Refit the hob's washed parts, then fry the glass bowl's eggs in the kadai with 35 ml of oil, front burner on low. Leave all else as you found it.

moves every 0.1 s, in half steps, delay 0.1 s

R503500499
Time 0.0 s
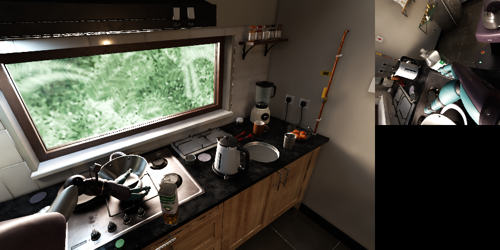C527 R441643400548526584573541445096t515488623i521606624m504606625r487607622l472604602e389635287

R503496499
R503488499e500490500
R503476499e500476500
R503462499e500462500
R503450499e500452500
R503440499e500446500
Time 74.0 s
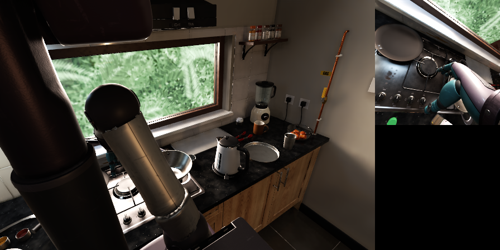C527 R413633409501596473474526593096t515488623i521605624m504606625r488606622l472605602e466532335

R469482469474470529500
R472486466476470530500
R472488466477470531500
R475490465477472533500
R476490463477470531500
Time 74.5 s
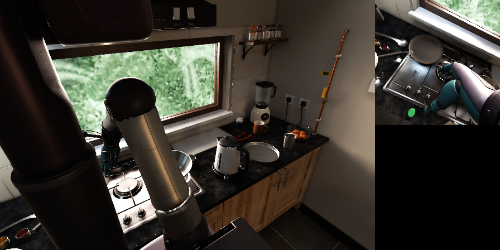C527 R406630401489588455448534579096t515488623i521605624m504606625r488606622l472605602e472531342

R476492463479468532500
R478496460484466532500
R479498458488466532500
R482500455491466531500
R485502454494464530500
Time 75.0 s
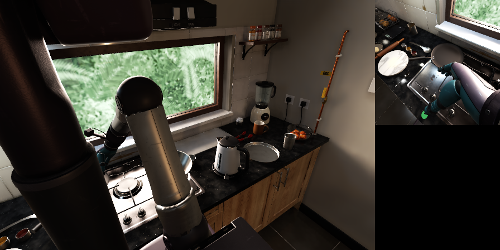C527 R400628392483579441424528559096t515488623i521605624m504606625r488606622l472605602e475533348

R485504454495464531500
R485502454495462531500
R485502454495464531500
R485502454495464531500
R488502458494468529500
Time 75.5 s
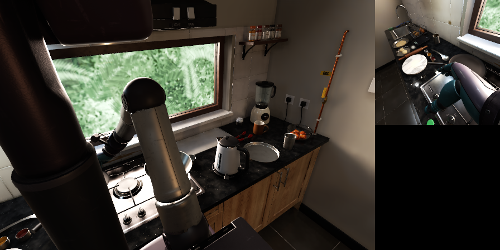C527 R396629382483573433407510535096t515488623i521605624m504606625r488606622l472605602e475535356

R489502463497472523500
R493500474498480517500
hold
hold
hold
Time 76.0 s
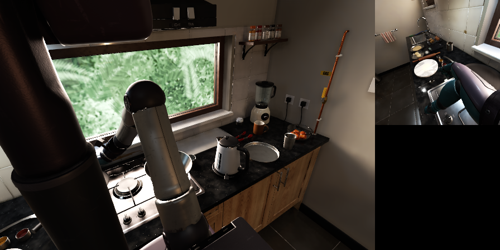C527 R395629377484570430402500521096t515488623i521605624m504606625r488606622l472605602e474537360

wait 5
B500495500
B500487500
B500475500
B500465501
B499455501
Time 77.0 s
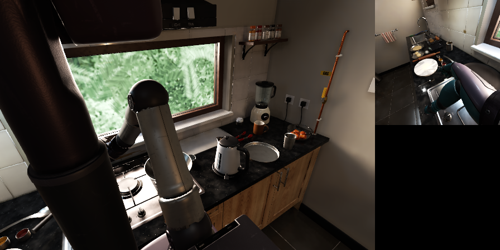C527 R400629380484570430402500521096t515488623i521605624m504606625r488606622l472605602e482537364

B499447501
B499440500
B500434501
B500430501
B500428501
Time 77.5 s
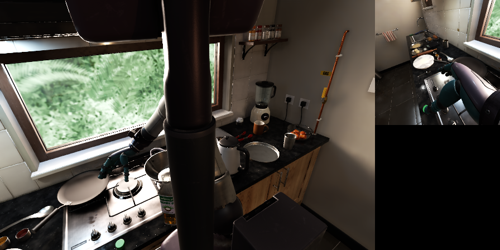C527 R426629394485570430402500521096t515488623i521605624m504606625r488606622l472605602e508537379

B499428501
B499430501
B499433501
B500437501
B500443501
